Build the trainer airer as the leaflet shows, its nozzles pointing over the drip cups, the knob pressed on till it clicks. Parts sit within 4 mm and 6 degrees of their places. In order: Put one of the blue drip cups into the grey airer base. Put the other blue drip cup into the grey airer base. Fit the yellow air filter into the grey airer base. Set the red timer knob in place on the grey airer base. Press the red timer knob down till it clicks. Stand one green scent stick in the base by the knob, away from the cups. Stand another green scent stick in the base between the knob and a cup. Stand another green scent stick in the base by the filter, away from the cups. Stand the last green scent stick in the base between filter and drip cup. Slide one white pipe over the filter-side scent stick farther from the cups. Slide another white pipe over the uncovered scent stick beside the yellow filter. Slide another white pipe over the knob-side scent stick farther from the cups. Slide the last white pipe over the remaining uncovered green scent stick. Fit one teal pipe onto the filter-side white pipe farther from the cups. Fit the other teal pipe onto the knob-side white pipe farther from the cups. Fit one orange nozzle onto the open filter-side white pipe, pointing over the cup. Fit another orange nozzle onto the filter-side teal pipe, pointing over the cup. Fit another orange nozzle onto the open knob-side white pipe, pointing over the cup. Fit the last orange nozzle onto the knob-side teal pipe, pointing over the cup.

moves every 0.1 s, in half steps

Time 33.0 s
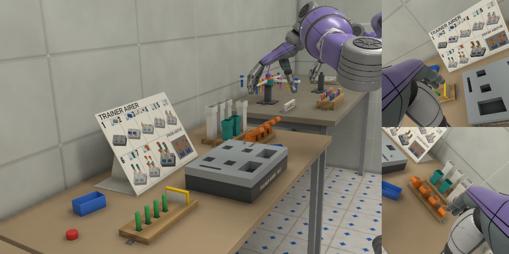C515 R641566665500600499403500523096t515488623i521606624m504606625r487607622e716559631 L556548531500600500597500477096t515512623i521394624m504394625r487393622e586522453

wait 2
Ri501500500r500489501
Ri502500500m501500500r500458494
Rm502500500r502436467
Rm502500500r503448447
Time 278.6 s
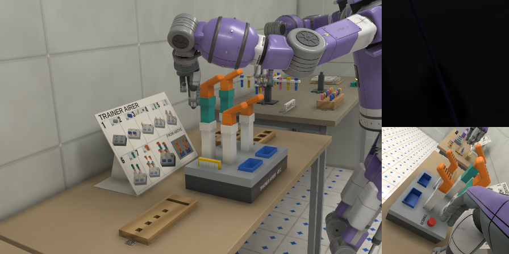C515 R570561633500600501440501420045t515516624i524576625m507577625r490540566e637511705 L499553519500600500497500400020t515471624i523436626m506436625r490460566e565519492

hold
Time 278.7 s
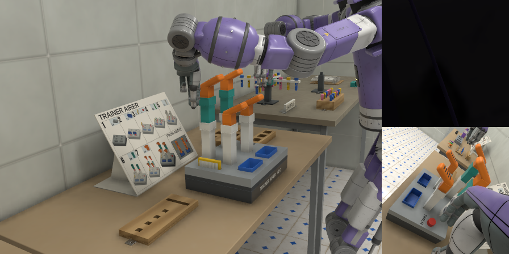C515 R570561633500600501440501420045t515516624i524576625m507577625r490540566e637511705 L499553519500600500497500400020t515471624i523436626m506436625r490460566e565519492

done
